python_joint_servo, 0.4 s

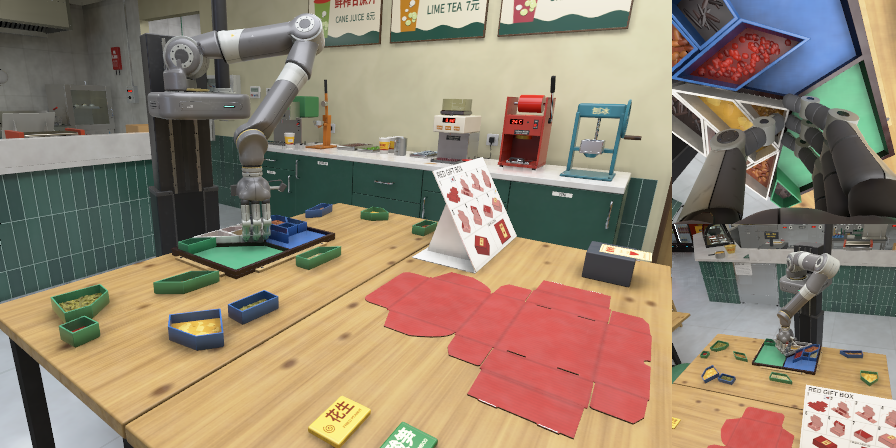R joints -59 74 -34 134 117 46 -82, 358 84 48, 6 -1 -100, 96 -27 6, 0, tips 0 -11 175, 30 7 177, 0 11 177, -30 6 177. Torso joints 977. Base. Camera 1525 -423 448, -79 55 -28, 56 83 2
arm.servo_j([-1.037, 1.292, -0.598, 2.338, 2.040, 0.798, -1.433])
arm.gripper.move(0.000)
arm.move_thumb(0.000, -0.011, 0.175)
arm.move_index(0.030, 0.007, 0.177)
arm.move_middle(0.000, 0.011, 0.177)
arm.move_ring(-0.030, 0.006, 0.177)
torso.move(0.977)
base.move(0.000, 0.000, 0.000)

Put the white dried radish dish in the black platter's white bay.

arm.gripper.move(0.008)
arm.move_thumb(0.000, -0.016, 0.175)
arm.move_index(0.030, 0.012, 0.177)
arm.move_middle(0.000, 0.016, 0.178)
arm.move_ring(-0.030, 0.012, 0.177)
